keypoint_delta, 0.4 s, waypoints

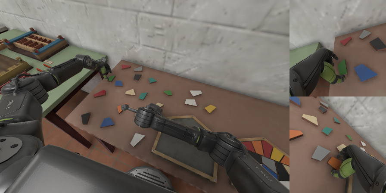R 32 587 312, 1 100 1, 42 -1 91, 31, tips 15 15 125, 15 78 126, 6 44 74, -10 40 67, -22 39 60. L -249 560 626, 24 97 -1, -7 1 -100, 40, tips 15 -9 124, 15 -84 126, 6 -44 74, -10 -40 66, -21 -39 60. Base. Camera 605, 0 79 61, 100 0 0

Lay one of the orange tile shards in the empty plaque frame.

R500502500499501496503501504t500500500i500500500m500500500r500500499l500499500 L501500501498501494500501503t500500500i500500500m500500500r500500500l499500500 B500500500
